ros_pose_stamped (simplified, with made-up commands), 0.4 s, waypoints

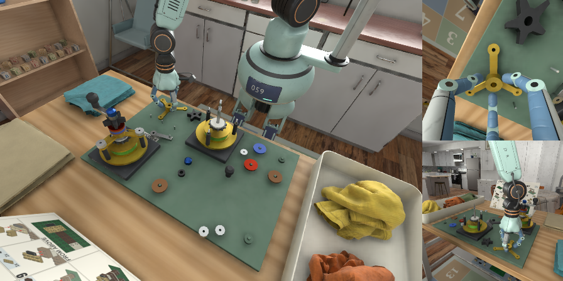R 330 -285 36, 0 0 -100, 100 7 0, 40, tips 0 -28 147, 24 14 146, -24 14 146. Base. Camera 821 136 553, -60 -27 -75, -49 87 8
pose: {position: {x: 0.3303, y: -0.2849, z: 0.0359}, orientation: {x: 0.684, y: 0.730, z: -0.001, w: 0.002}}
gripper: {position: 0.0402}
thumb: {thumb_x: 0.0000, thumb_y: -0.0280, thumb_z: 0.1466}
index: {index_x: 0.0241, index_y: 0.0143, index_z: 0.1464}
middle: {middle_x: -0.0242, middle_y: 0.0145, middle_z: 0.1463}
base: {forward: 0.0000, left: 0.0000, turn_left: 0.000}

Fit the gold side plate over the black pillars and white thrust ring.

pose: {position: {x: 0.3302, y: -0.2843, z: 0.0311}, orientation: {x: 0.683, y: 0.730, z: -0.001, w: 0.003}}
gripper: {position: 0.0272}
thumb: {thumb_x: 0.0000, thumb_y: -0.0207, thumb_z: 0.1466}
index: {index_x: 0.0190, index_y: 0.0107, index_z: 0.1464}
middle: {middle_x: -0.0183, middle_y: 0.0104, middle_z: 0.1463}
base: {forward: 0.0002, left: 0.0002, turn_left: 0.000}
